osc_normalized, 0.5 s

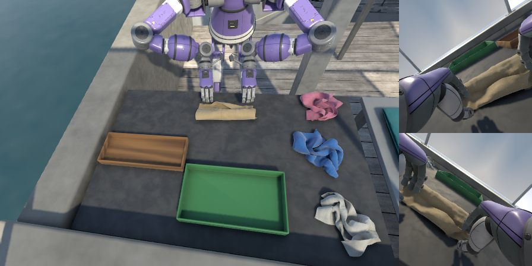R 429 -113 843, 28 5 -96, 96 0 28, 25, tips 15 27 124, 21 67 125, 4 67 125, -13 68 122. L 444 52 849, 31 -4 -95, -95 -5 -30, 25, tips 15 -27 125, 21 -66 126, 4 -67 125, -13 -67 122. Base. Camera 1129 -38 1647, -52 -12 -85, -7 99 -11

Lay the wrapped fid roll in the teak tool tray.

[0.049, 0.020, 0.201, -0.002, 0.265, -0.003, 0.30, -0.001, -0.025, -0.001, 0.000, 0.018, -0.001, 0.000, 0.029, 0.000, 0.000, 0.022, 0.000, 0.016, 0.053, 0.187, -0.009, 0.242, -0.002, 0.34, 0.000, 0.021, 0.000, 0.000, -0.029, 0.000, 0.000, -0.028, 0.000, 0.000, -0.022, 0.000, 0.000, 0.000, 0.000]
